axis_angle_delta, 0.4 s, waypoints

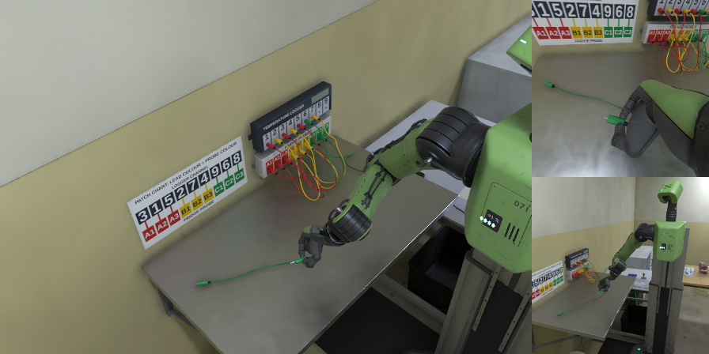R 304 -361 96, 46 0 -89, -36 -92 -18, 2, tips 18 35 106, 18 57 108, 7 46 62, -10 44 55. Base. Camera 759 234 1030, -40 -65 -65, -81 58 -8

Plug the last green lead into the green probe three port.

position: -0.4 0.0 0.1; rotation: 0.09 -0.44 -0.89 0.4; gripper: 0.0; thumb: 0.2 1.0 -0.5; index: 0.2 -1.1 -0.6; middle: 0.0 0.0 -0.1; ring: 0.0 0.0 0.0
base: 0.0 0.0 -6.0
